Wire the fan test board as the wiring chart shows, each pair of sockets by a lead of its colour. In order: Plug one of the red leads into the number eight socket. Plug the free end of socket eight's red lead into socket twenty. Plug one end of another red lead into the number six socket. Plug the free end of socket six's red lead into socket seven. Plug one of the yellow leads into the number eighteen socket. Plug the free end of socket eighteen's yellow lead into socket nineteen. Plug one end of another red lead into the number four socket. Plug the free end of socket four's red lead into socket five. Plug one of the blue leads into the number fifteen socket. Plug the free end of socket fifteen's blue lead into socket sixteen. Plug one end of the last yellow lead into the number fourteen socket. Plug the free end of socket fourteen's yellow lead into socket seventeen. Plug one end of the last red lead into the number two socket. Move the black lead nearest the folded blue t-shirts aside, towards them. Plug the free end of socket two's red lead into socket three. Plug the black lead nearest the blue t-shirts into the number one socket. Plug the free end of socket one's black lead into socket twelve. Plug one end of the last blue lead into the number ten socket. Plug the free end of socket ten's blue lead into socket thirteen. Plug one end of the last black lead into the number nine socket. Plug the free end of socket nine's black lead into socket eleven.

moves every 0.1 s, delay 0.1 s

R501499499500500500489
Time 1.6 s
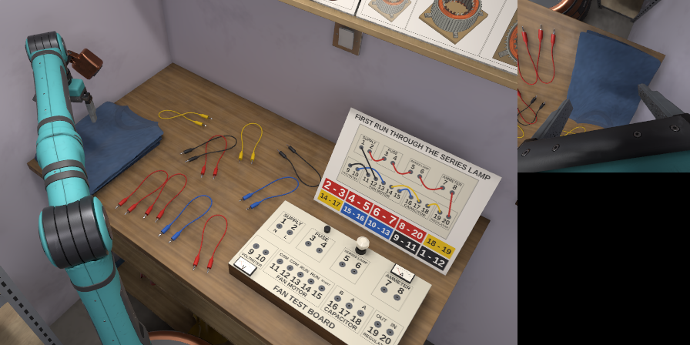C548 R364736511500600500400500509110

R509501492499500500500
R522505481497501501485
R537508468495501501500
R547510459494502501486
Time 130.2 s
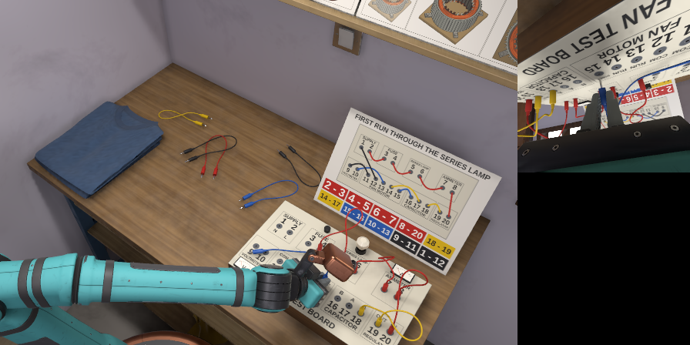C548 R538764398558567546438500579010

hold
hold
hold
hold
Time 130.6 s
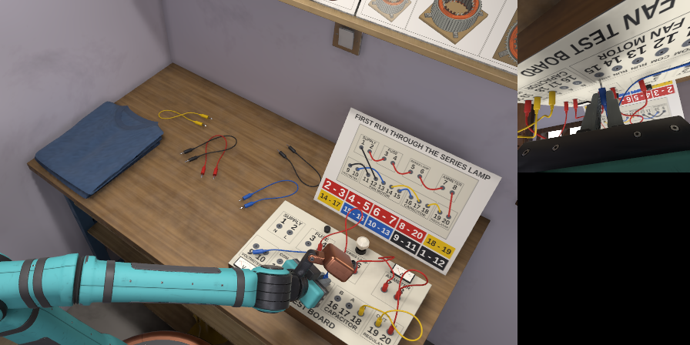C548 R538764398559567546438500579010

hold
hold
R500499499500500500505
R500501499
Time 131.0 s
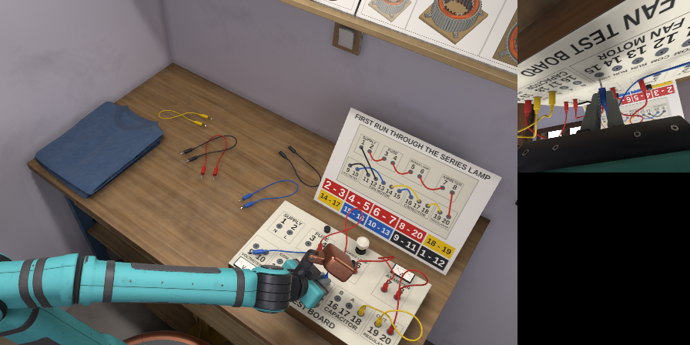C548 R538764398559567546438500579010

R500504500
R500506500
R500507499
R500505498
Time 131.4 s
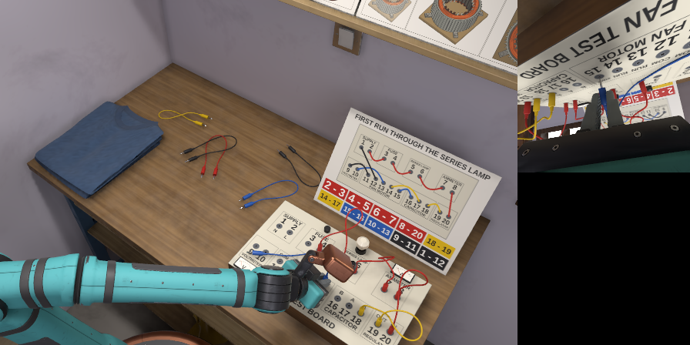C548 R538766398559567546438500579011

R498503497
R496501496
R494501495
R494502495
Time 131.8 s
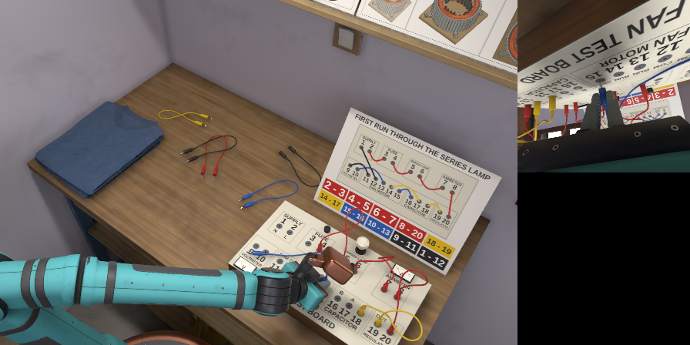C548 R538767398559566546438500579011

R496505496
R498507498
R500509499
R500509499
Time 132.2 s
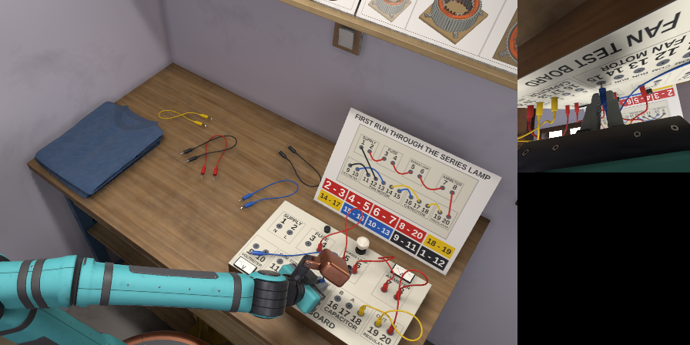C548 R537768397559566546438500579011

R501508500
R501509500
R501509500
hold
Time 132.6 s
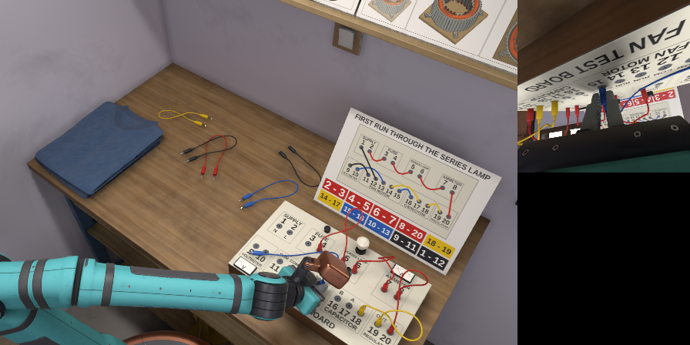C548 R537770397559566546438500579011

R501505500500500501500
hold
hold
R500500499500500500500
hold
hold
hold
R500499499
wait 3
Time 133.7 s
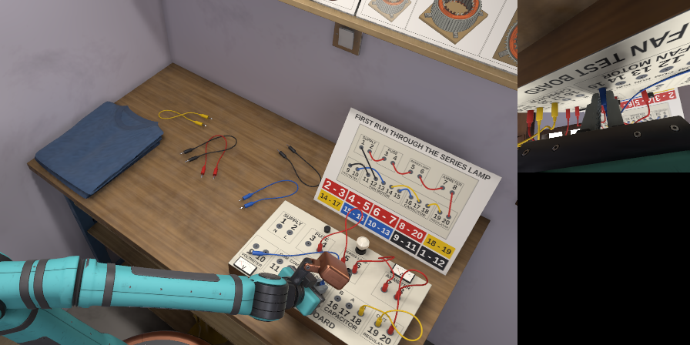C548 R537770397559566546438500579011

hold
R500499499500500500510
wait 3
R498495498
R494486495500500501500
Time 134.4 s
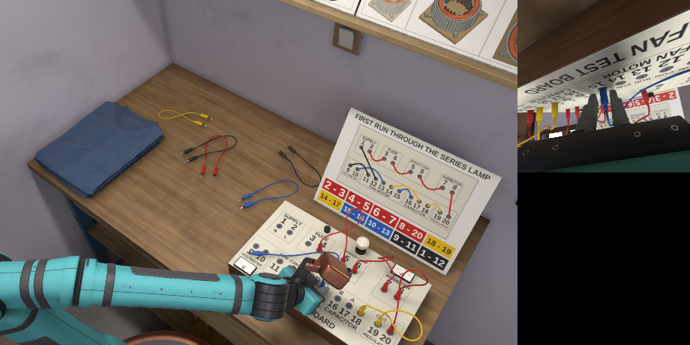C548 R537770397559566546438500579021

R490475494498502503500
R489465494495505508500
R489459496492509512500
R490456497490511515500
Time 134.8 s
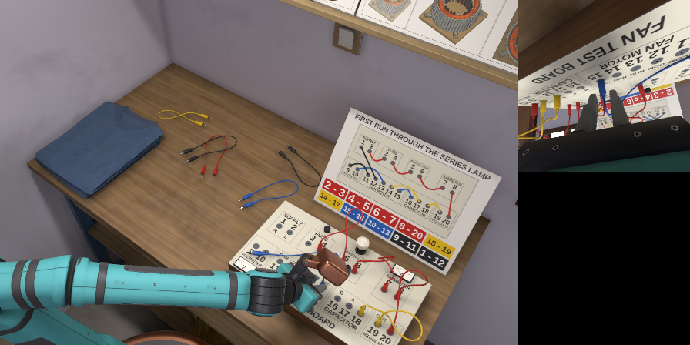C548 R534764395558569544440500580021

R490456498489513516503
R488456499489513517500
R484458499489514518500
R476461500490513519500
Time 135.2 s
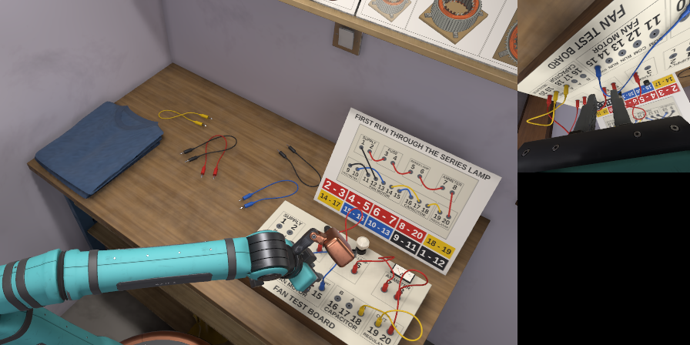C548 R531750395549583528451499587024

R467469500491513519500
R459479500492513520500
R453489500493513520503
R450497502493513521500
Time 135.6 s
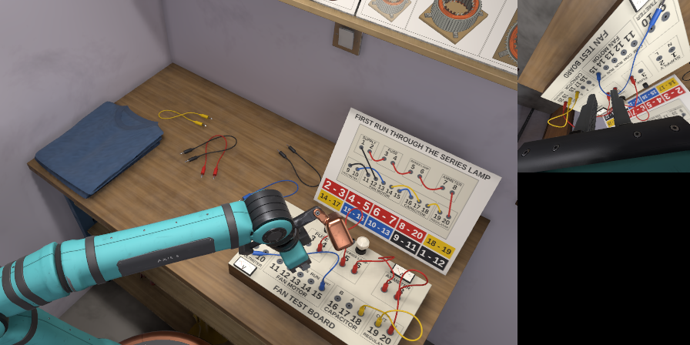C548 R519738395530595511467500594024

R450504507494512521500
R453512513495512521500
R460518521496512522500
R469524527497513522500
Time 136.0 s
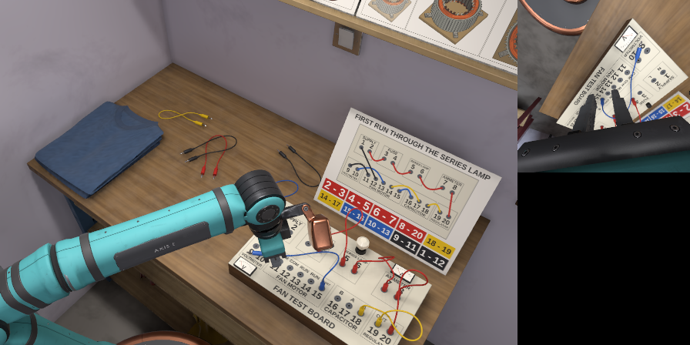C548 R505739398512599502480500598027

R478528532498513522500
R485531533499512522500
R491533534499512522500
R496534532500512522500
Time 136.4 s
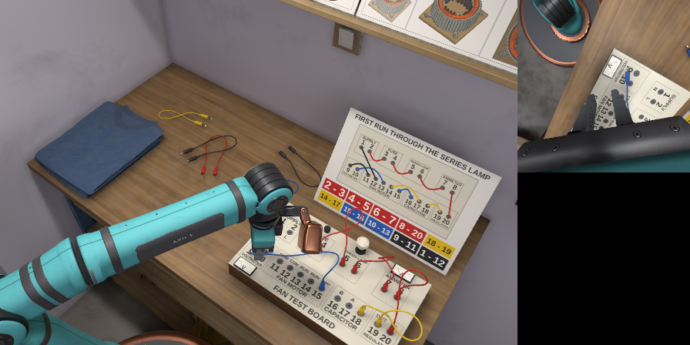C548 R496749409485599499496500600027

R500534531501512521500
R502532528502510517500
R502526522502507512500
R501515513
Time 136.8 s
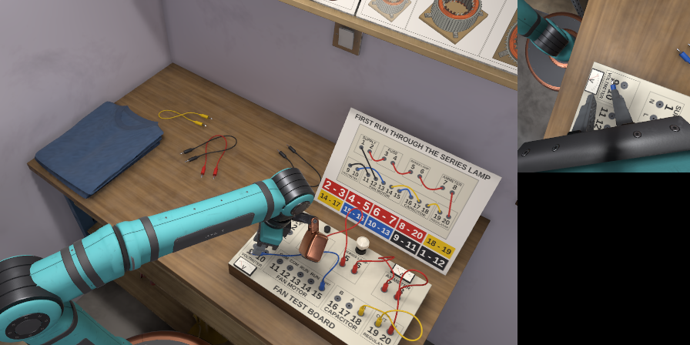C548 R497760419464593503509500600027

hold
hold
hold
R499508500
